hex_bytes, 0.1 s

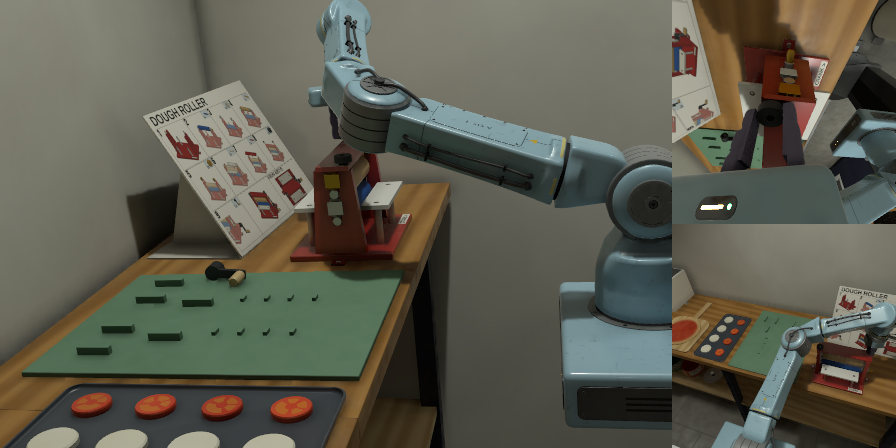R 3 287 1564, -1 100 -1, 99 1 12, 28. Base. Camera 469, -3 29 96, 99 11 0

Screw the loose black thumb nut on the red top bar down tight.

800800800800800800670800800800
